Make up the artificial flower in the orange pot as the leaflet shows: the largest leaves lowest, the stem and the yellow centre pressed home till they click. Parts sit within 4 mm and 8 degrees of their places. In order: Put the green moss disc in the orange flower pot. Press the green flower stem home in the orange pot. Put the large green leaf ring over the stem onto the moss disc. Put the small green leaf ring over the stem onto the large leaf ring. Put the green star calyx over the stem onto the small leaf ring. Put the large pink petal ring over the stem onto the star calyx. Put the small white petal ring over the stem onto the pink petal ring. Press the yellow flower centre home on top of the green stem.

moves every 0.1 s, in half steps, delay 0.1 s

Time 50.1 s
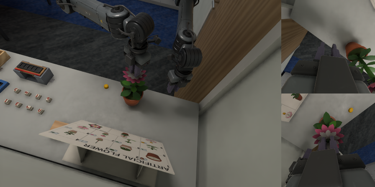C558 R507622352500600500428500570016e438580408 L555644347500600500404500473026e562576436

hold
hold
R499498502
R496480502
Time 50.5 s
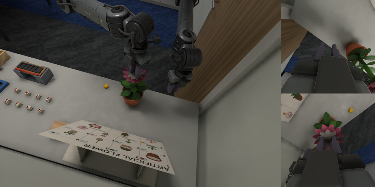C558 R507622352500600500428500570026e438580408 L555644347500600500404500473026e562576436

R491462505e505498512
R472458515e493498528
R450466526
R435486531
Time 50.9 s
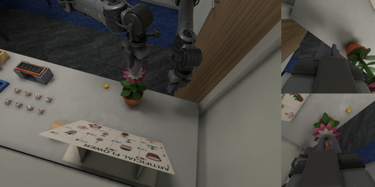C558 R504615353500600500428500570026e437579411 L555644347500600500404500473026e562576436

R433510530 L500500500
R436542530
R439568530
R444586526
